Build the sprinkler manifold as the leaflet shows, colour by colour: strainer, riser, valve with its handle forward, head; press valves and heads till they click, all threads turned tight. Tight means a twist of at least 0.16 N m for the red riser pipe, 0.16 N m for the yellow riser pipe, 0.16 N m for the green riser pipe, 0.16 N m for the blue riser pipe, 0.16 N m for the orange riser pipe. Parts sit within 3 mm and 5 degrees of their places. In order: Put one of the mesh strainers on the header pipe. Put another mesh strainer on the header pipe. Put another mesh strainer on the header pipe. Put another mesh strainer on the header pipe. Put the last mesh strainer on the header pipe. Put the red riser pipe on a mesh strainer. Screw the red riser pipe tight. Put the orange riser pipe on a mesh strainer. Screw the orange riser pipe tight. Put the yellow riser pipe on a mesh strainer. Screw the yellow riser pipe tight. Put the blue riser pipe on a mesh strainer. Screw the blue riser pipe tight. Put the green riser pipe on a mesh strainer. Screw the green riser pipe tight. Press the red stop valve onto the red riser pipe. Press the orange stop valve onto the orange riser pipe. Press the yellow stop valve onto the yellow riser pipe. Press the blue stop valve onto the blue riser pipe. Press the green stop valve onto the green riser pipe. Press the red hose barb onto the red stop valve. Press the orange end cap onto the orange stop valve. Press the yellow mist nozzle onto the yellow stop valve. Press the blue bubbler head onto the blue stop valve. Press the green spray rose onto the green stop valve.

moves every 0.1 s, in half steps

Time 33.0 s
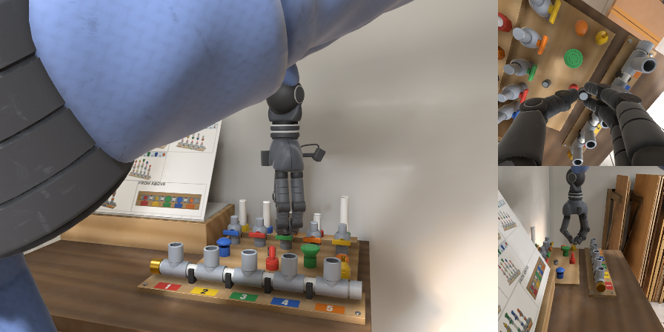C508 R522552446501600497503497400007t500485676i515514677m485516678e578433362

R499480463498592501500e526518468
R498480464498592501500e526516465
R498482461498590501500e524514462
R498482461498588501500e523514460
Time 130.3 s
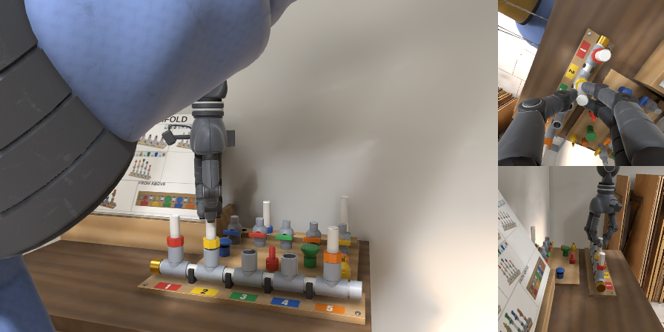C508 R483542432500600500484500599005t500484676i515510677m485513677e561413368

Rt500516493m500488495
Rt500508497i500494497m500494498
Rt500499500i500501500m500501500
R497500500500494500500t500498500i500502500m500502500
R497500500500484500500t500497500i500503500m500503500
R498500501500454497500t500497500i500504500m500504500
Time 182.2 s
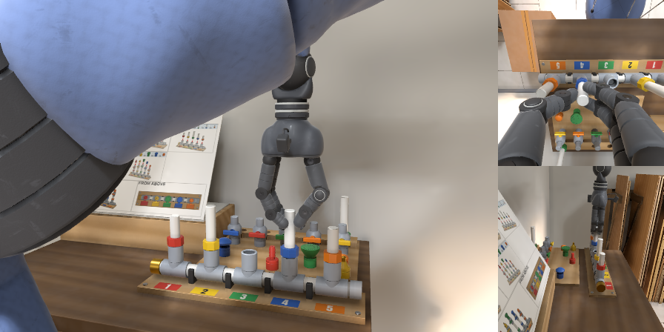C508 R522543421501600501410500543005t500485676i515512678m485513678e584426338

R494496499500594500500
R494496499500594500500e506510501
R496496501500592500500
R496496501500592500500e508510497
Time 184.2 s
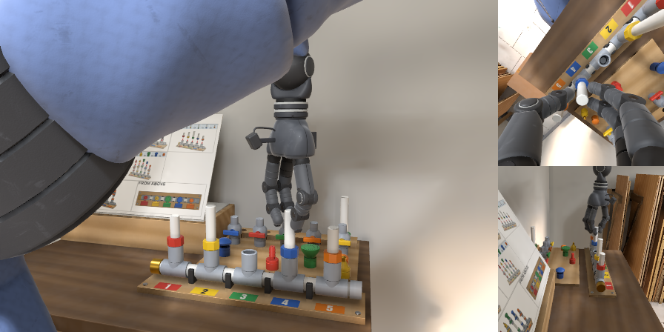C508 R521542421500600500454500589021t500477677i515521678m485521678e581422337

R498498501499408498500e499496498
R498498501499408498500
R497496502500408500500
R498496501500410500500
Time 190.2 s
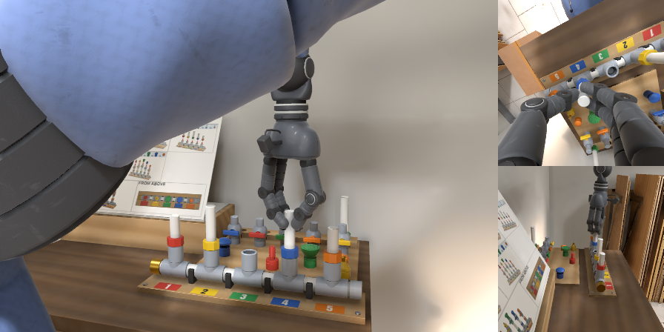C508 R522543421501600500433501574001t500487676i515507676m485515678e583426338

R495494504500530500500
R496494505500512500500
hold
hold
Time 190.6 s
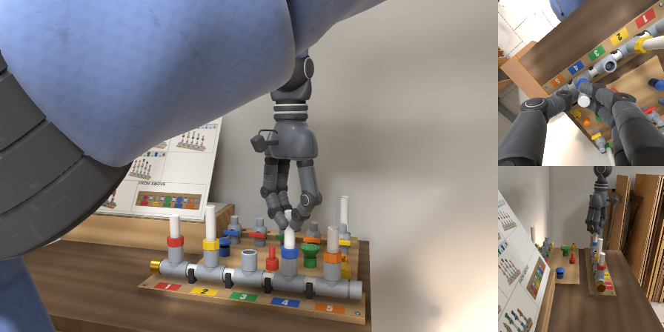C508 R521543421501600500443501582000t500487676i515505675m485515678e583426338

R496494505500528500500
R496494505500554500500
R496492505501554502500i500479487e505506496
R496492505501542502500e504502495
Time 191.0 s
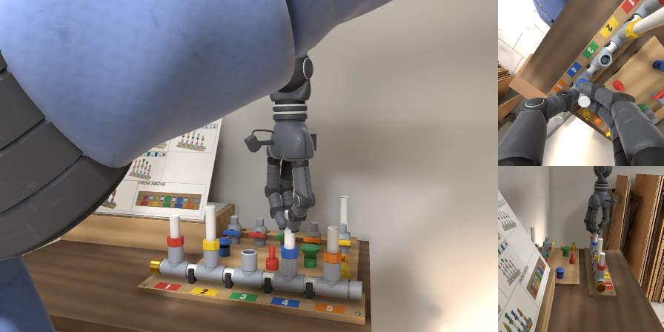C508 R521543420501600500468501595000t500488675i515503674m485515678e584427339

R496492505501526502500
Ri500483489
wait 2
Rt500522489i500491495m500481492
Rt500499500i500499500m500499500
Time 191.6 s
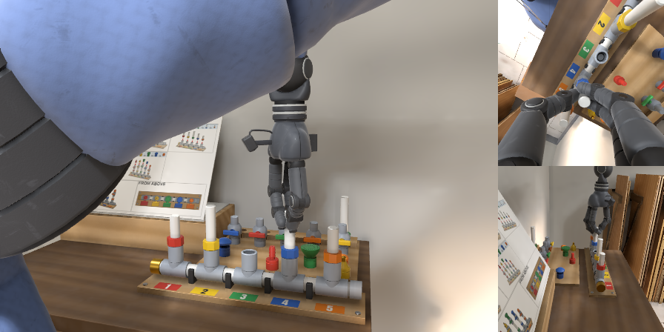C508 R521543420501600500479500598000t500487675i515502674m485517678e584427339

Rt500499500i500502500m500501500
R499492506t500498500i500503500m500502500
Rt500498500i500505500m500503500
R501492504500500500500t500493500i500516502m500507500
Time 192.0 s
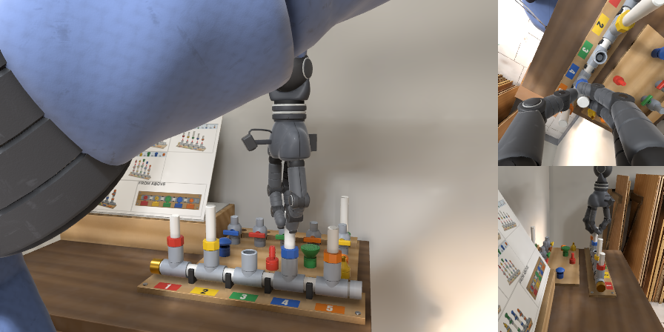C508 R521543421501600500480500598005t500483676i515502674m485520678e584427339

Rt500483500i500530503m500516500
Rt500486500i500535503m500512499
Rt500492500i500531502m500505500
Ri500507501
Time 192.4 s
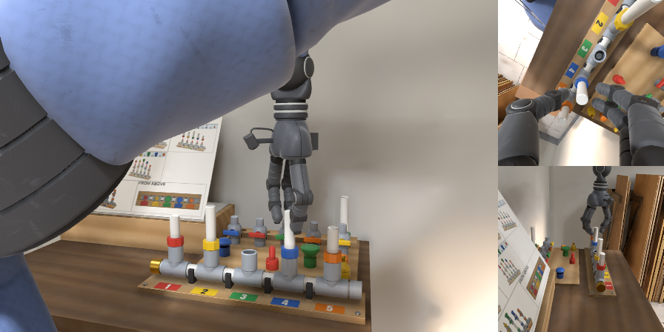C508 R521543421501600500480500598043t500468676i515538677m485531678e584427339

R496486498i500496501
R496470498i500492501e492480486
R500452507500494500500i500495500e476450478
R510438523500484500500e471448482
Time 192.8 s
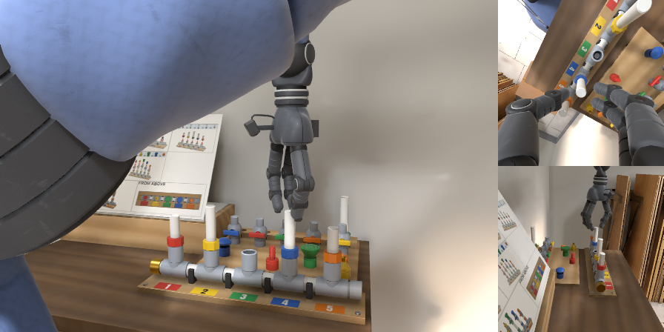C508 R522535423500600500476500597040t500468676i515531678m485530678e581421336

R524442545500472500500e478466497
R539464568500460500500i500499500e485486519
R549484584502450499500e487496535
R551494587502444499500e485500544
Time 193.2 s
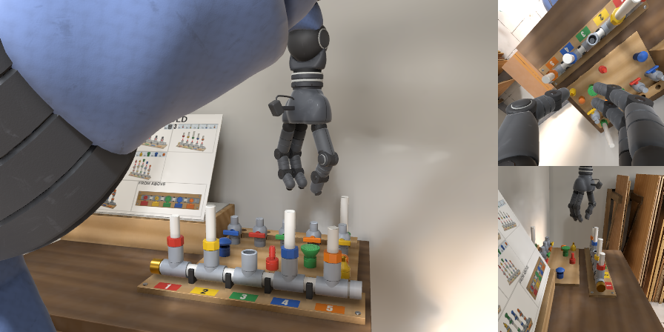C508 R532529438500600500446500584039t500468676i515530678m485530678e576415340

R550496585502440499500e482500546
R548496586502436499500
R549498588503434500500e487514555
R551500587503434500500
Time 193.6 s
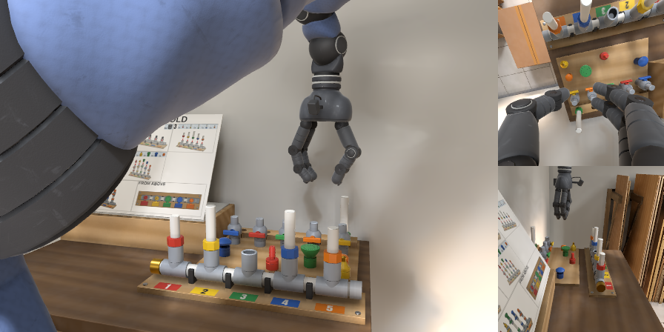C508 R544528458498600500412498548039t500468676i515530678m485530678e572416352

R551500587502434499500
R549498588502436499500e462500569
R549500588502440499500e458502570
R551506587503444498500e463516576
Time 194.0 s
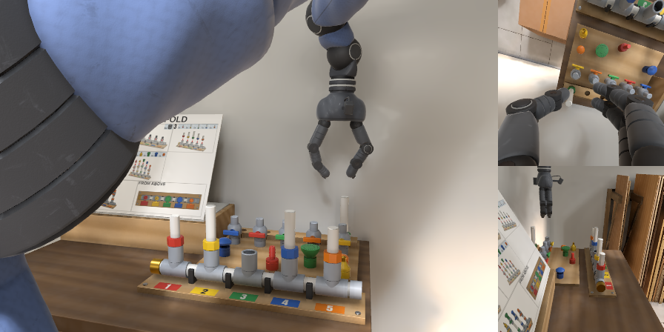C508 R556529477497600499400497502039t500468676i515530678m485530678e564416367

R546516580502452499500e469530574
R537528565502462499500e485546567
R523534543502474499500e502552546
R509530518502486499500
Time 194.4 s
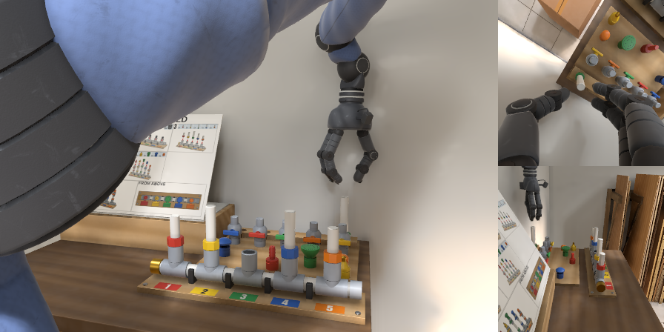C508 R564535490496600499403496477039t500468676i515530678m485530678e560423380

R500522503
R495512496
R496506498
hold
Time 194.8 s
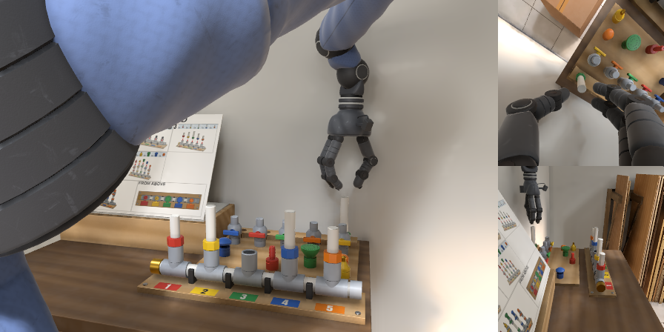C508 R564538489497600499403497476039t500468676i515530678m485530678e561425381

hold
hold
hold
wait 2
R497516500t500503500i500497500m500496500
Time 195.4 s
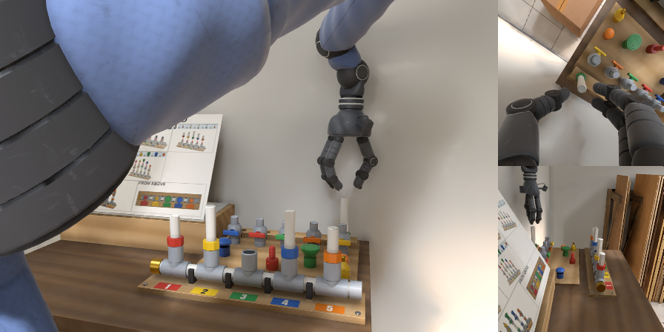C508 R564539490497600499403497476039t500468676i515530678m485530678e561426381

R497536500t500504500i500496500m500495500
R497544500t500504500i500496500m500495500
R497540500t500504500i500496500m500495500
R496528498t500504500i500496500m500495500
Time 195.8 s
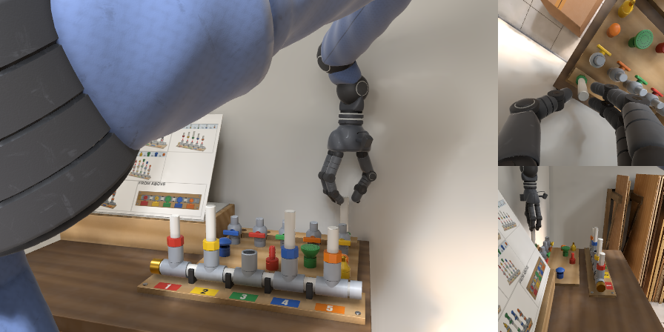C508 R564549490497600499403497476028t500474676i515525678m485524678e563431383

R496518498t500504500i500496500m500495500e514530505
R496508498t500504500i500496500m500495500e514530505
R497502500t500504500i500496500m500495500e511524504
Rt500504501i500496501m500495500
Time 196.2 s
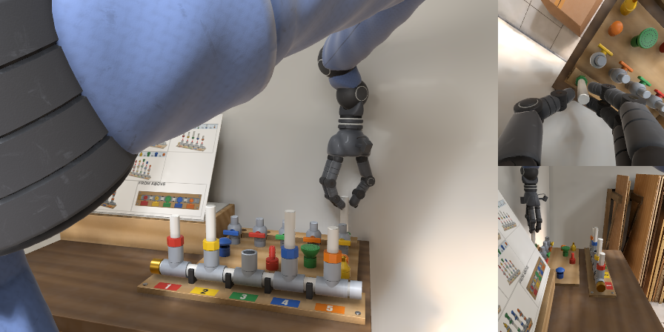C508 R564551490497600499403497476018t500479676i515520678m485518678e566435383

Rt500504501i500496501m500495500
Rt500505500i500495500m500494500
Rt500506500i500494500m500494500
Rt500501500i500494500m500499500
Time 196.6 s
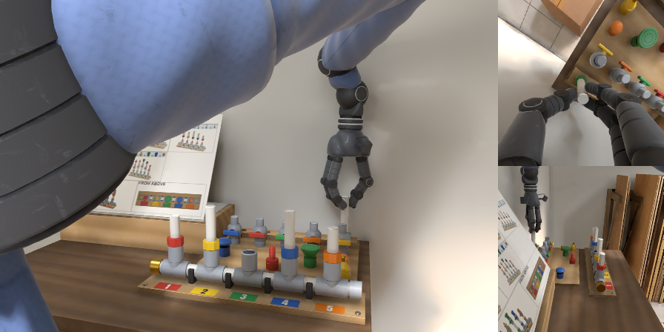C508 R564551490497600499403497476009t500482677i515515679m485514679e566435383

Ri500494499m500500499
Rt500509496i500495497m500492497
Rt500515494i500492496m500488496
Rt500517493i500491496m500487495
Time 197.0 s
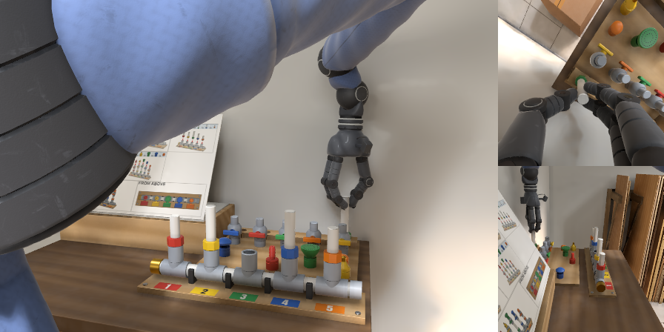C508 R564551490497600499403497476006t500484677i515514678m485512678e566435383

Rt500515494m500489496
Ri500490496
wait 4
R499488498
R498478497
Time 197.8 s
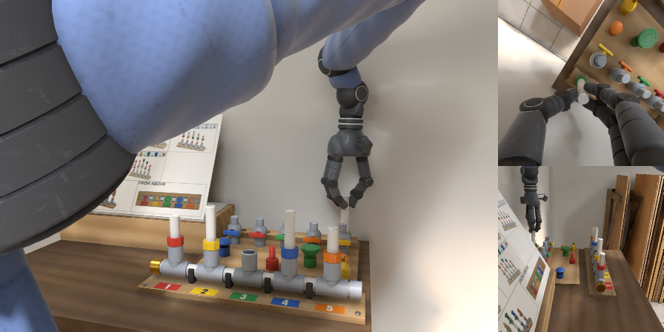C508 R564550490497600499403497476006t500484677i515514678m485512678e566435382

R496466498500494500500
R495454496500484500500
R487436490500462500500
R476422478500440500500
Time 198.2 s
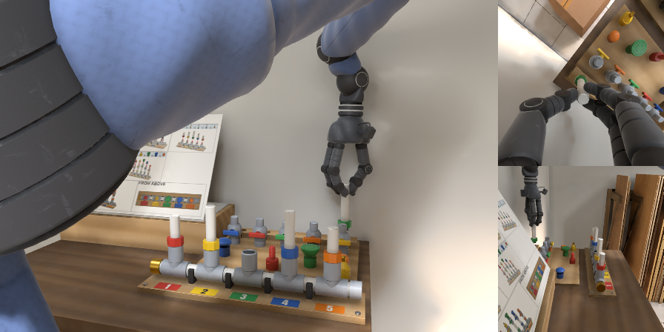C508 R563540489497600499408496461006t500484677i515514678m485512678e563429380

R459422463499424498500i500489495m500488495e468430474
R447430450499412498500t500517493i500488495m500487495e467426467
R440448440497406500500t500518491i500486494m500485493e474434462
R438464439498406501500t500519491e485450461
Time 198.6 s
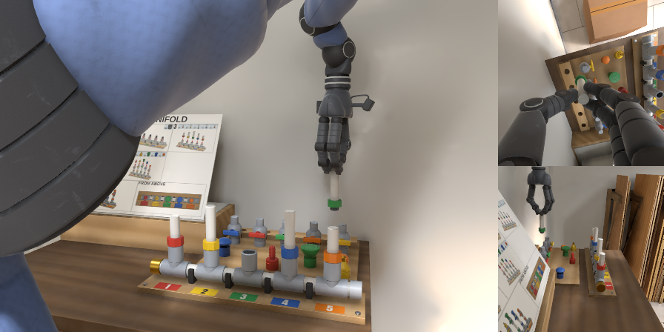C508 R552526478499600497450497413006t500485676i515513678m485512678e557412372

R438476439498404501500e502474463
R438484439498404501500m500485494e502478466
R438490439497404500500e511490469
R438492439497404500500e510490470
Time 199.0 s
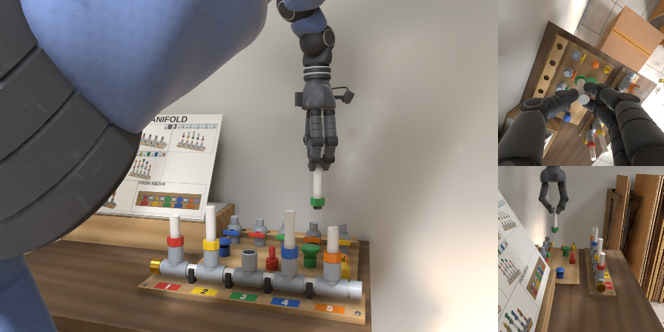C508 R539522465502600497522496402005t500485676i515513678m485512678e558406362

R438494439497404500500
R438494439496404501500
R436494438497404502500e515498471
R437496437498406501500e520502467
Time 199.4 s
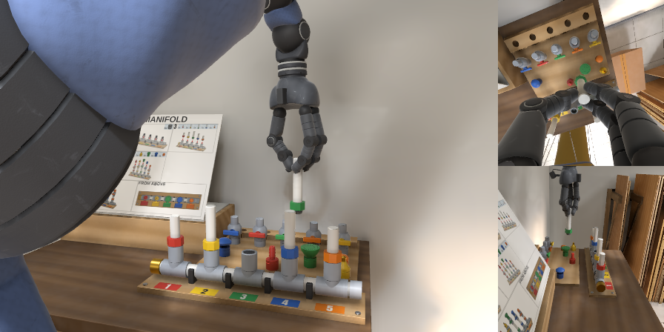C508 R525521452504600497582495443004t500485676i515514678m485511678e558401354

R436498433497406500500e505486466
R431496432497404500500e495476464
R427500430498408501500e495478464
R428508429498416501500
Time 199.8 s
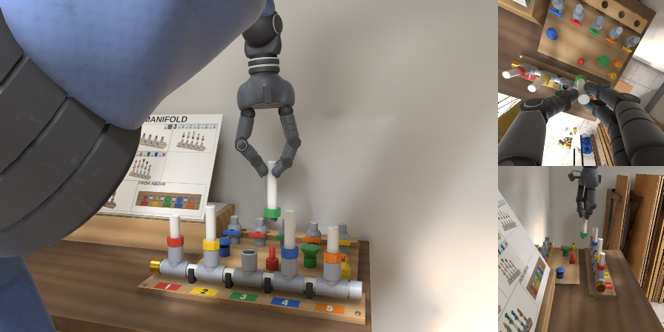C508 R511522437506600501599494513004t500485676i515514678m485511678e557396346

R442520441498430501500
R457532457498448501500
R476532478498472501500
R491524494498490501500
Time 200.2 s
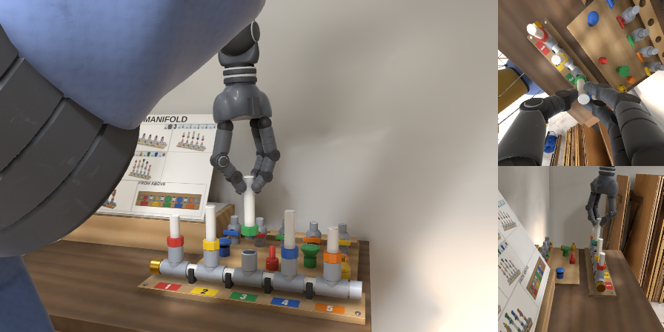C508 R501528427506600503586494551004t500485676i515514678m485511678e557396345

R496514498t500516493i500487495m500488495e506508505
R497508500t500513495i500490496m500490496e504504502
hold
hold
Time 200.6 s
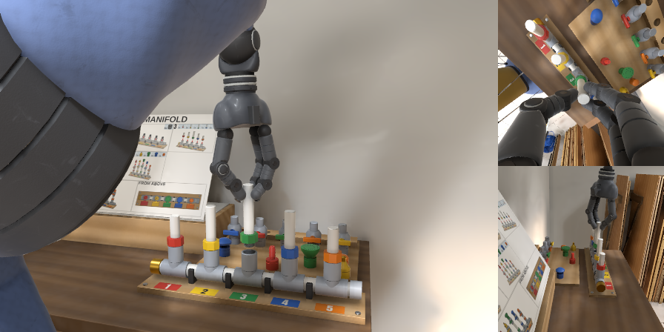C508 R501531427505600502585495552005t500485676i515514678m485511678e557397346

hold
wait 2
R497504500
R499512498501500502500
R499512498
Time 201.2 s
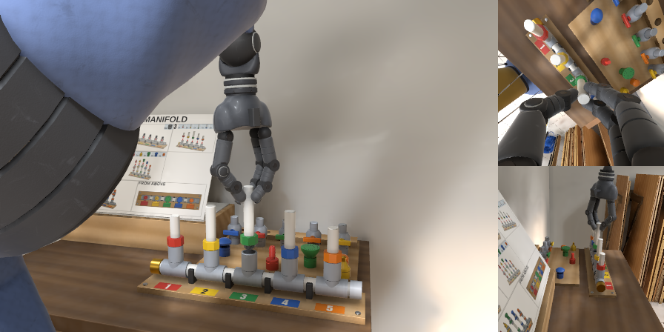C508 R501532427504600502586495551005t500485676i515514678m485511678e558398347

R498510497
R496510498
R497510500
R497506500
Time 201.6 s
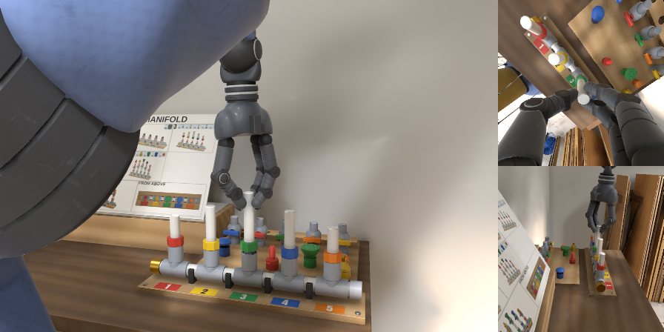C508 R501535427504600502586495551005t500485676i515514678m485511678e559399348

R497502500502500499500t500515493i500488495m500489495
Rt500517492i500487494m500487494
Rt500518492i500485494m500486494
R497502500500504500500
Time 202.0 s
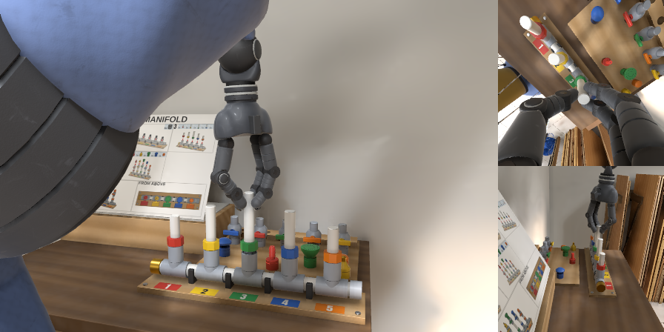C508 R501535427505600503586494551004t500485676i515514678m485511678e559399348

R497502502498522501500
R497500502498544501500e503506508
R496500505500570503500
R496500505500588503500e512516509
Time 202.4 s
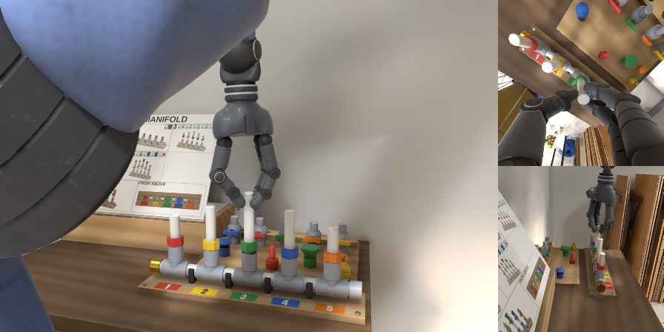C508 R501535427504600501598496521004t500485676i515514678m485511678e560400349

R498500504500594503500
R498500504501596504500e520522503
R501500504502596503500
R500500503502596503500e523524497
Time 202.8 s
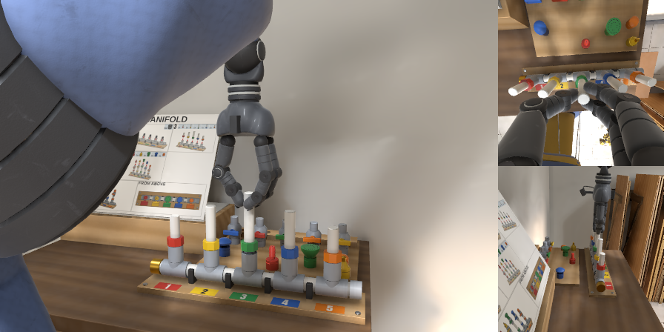C508 R501535428501600499587498451004t500485676i515513678m485510678e563404350

R500500503502598503500
R500500503501598502500e520522497
R501500502503596500500
R501500502502596499500e514516499
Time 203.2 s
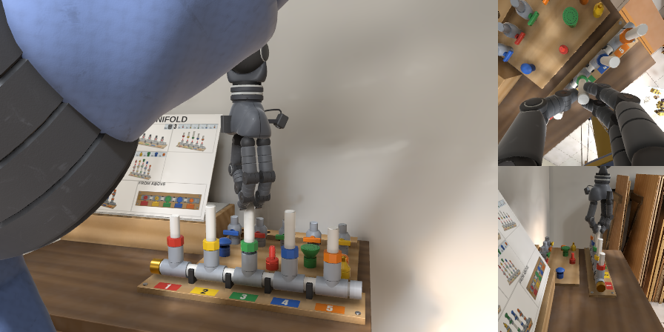C508 R502535428500600500532500405004t500485676i515513678m485511678e566408349

R500500500500596500500
R500500500501596502500e513516498
R500500500503596500500
R499500498502596499500e513516500
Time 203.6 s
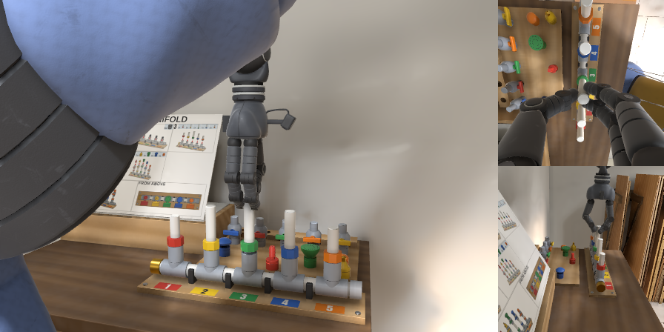C508 R502535428500600500460500408004t500485676i515513678m485511678e568410349

R499500498500596500500
R499500498500596500500e513514500
R498500497500596500500
R498500497502598499500e510514500
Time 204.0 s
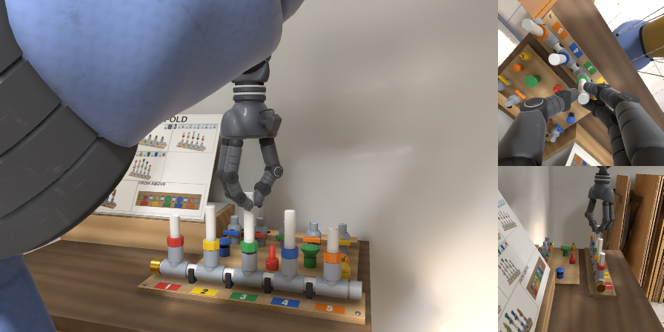C508 R503535428500600500409500459004t500485676i515513678m485510678e570413350

R498500497502596499500
R496500498500592500500e510514500
R496500498500592500500
R495500496502592499500e510512503
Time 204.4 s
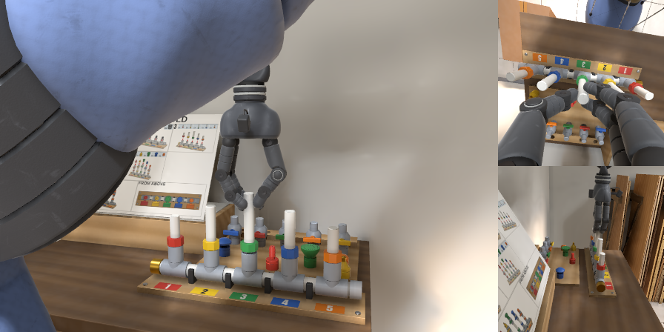C508 R503535427500600500404500529004t500485676i515513678m485510678e572415350

R494500499500590500500
R494500499500590500500e508512504
R494500499500592500500
R493500500500592500500e507512502
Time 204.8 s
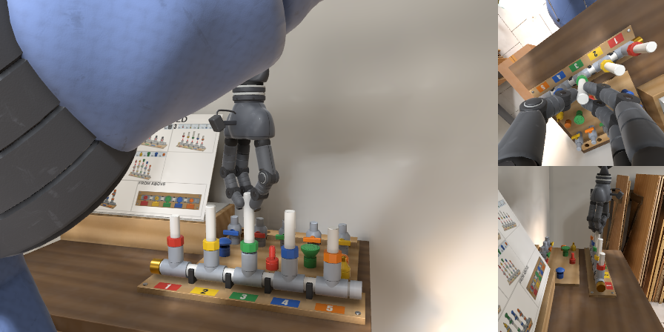C508 R503535427500600500446500584004t500484676i515513678m485510677e573417351

R493500500500592500500
R493500500502584499500e505512504
R494500502500552500500
R496500501500518500500
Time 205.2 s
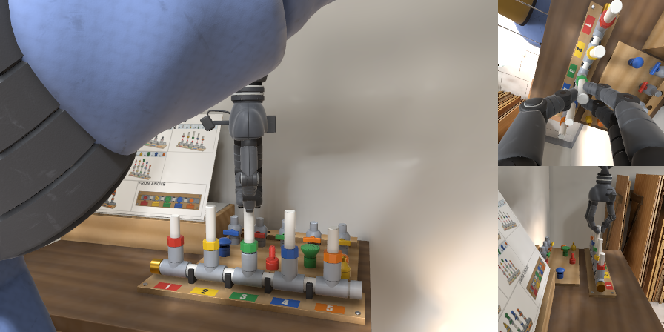C508 R502535427500600500501500600004t500484676i515513678m485510677e574418351

hold
hold
R496500501500498500500t500519491i500487494
R496500501500496500500t500513494i500492496m500493496
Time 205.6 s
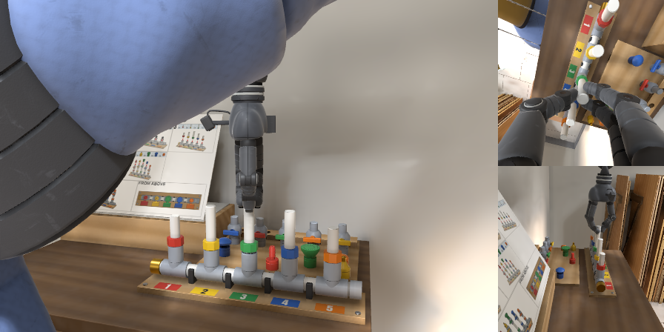C508 R502535427500600500501500600004t500484676i515513677m485510677e574419351

R496500501500492500500t500501498i500501499m500503499
R496500501500484500500t500494500i500508501m500511501
R497500502500454500500t500493500i500509501m500512501e499498498
R497498502500424500500t500493501i500508501m500512501
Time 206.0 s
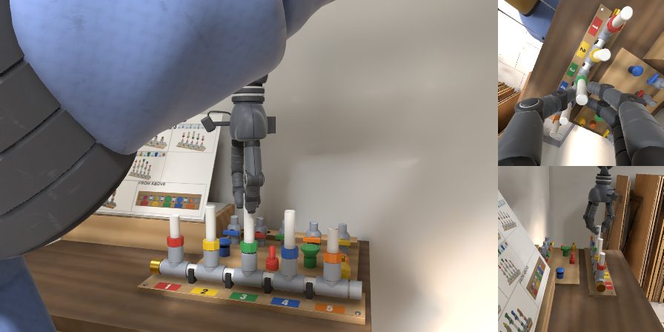C508 R502535427500600500476500597019t500478676i515520678m485520678e574418351

R497496500500412500500i500504500m500505500e498494494
R500498500499408498500t500499500i500501500m500501500
R500498500500408497500i500499500m500499500e498494497
R498498501500410500500t500501500
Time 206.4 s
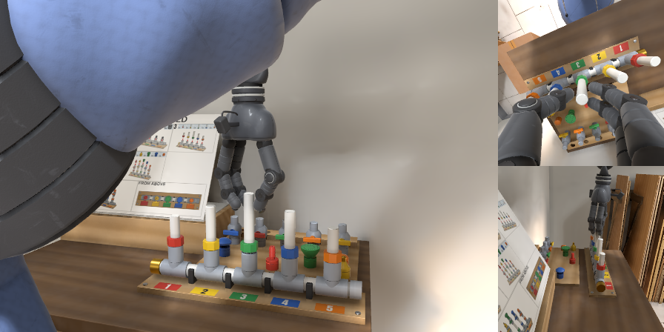C508 R503535427501600500419500559023t500476676i515522678m485522678e572416351

R498496501500410500500m500499500e500494493
R498498501500408500500
R497496502500406500500e495492496
R497498502500406500500
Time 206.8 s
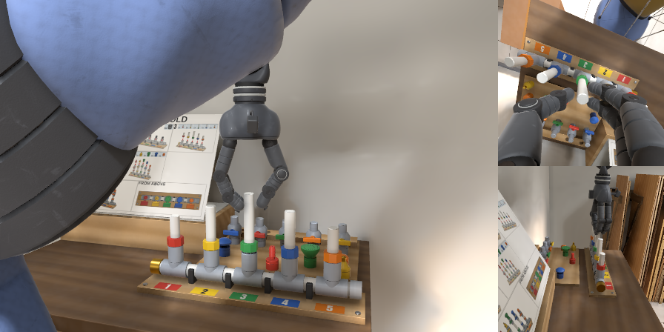C508 R503535428500600500400500491022t500477677i515522678m485522678e571414350

R496498501502406499500e495492496
R496498501502406499500
R496496501499406498500e494492499
R496498501499406498500
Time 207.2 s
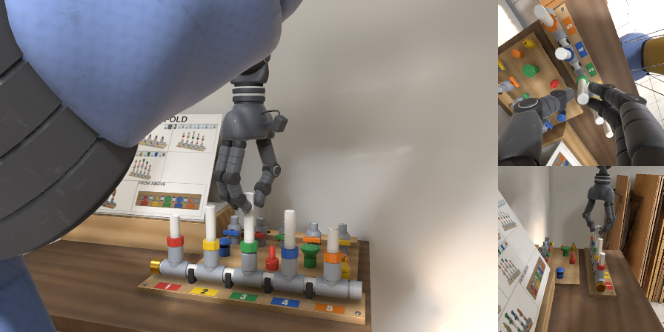C508 R503535428500600500431500427022t500477677i515522678m485522678e569412350

R496498501500404500500e495492496
R497498500500404500500
R494496499500406500500e495492496
R494498499500406500500
